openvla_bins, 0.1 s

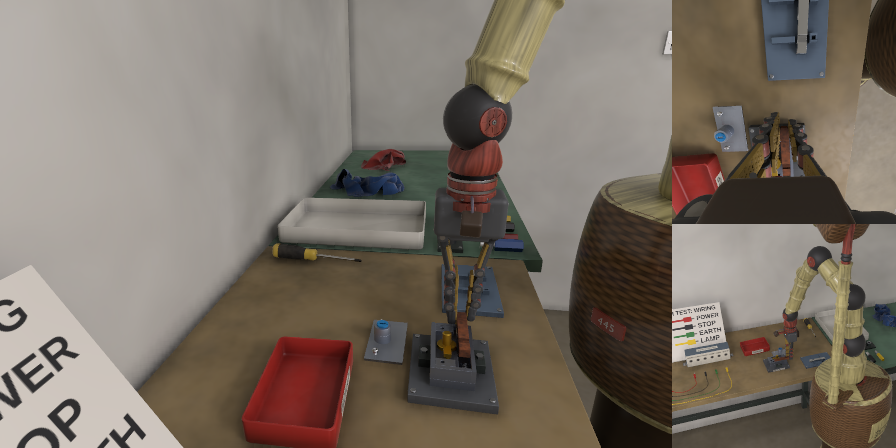R 189 124 631, 4 93 37, 97 5 -22, 13. Camera 412, -4 -93 -36

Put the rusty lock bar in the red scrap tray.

126 121 125 128 128 128 0
